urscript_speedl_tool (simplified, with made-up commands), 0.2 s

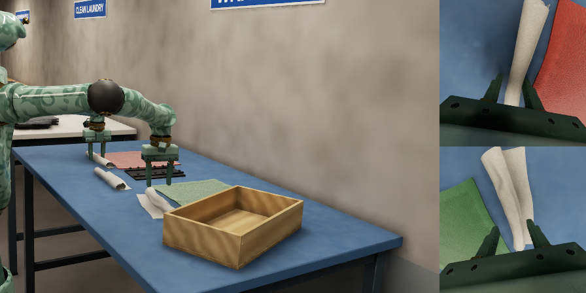R -171 422 1473, 0 100 0, -91 0 -41, 55. L -500 474 1979, 1 100 0, 85 0 53, 40. Base. Camera 496, 1 20 98, 100 -6 0

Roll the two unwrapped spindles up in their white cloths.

right: speedl(in_tool([0.000, 0.000, 0.000, 0.00, 0.00, 0.00]), a=5)
right: rq_move(127)
left: speedl(in_tool([0.000, 0.000, 0.000, 0.00, 0.00, 0.00]), a=5)
left: rq_move(163)
set_base([0.000, 0.000, 0.00])
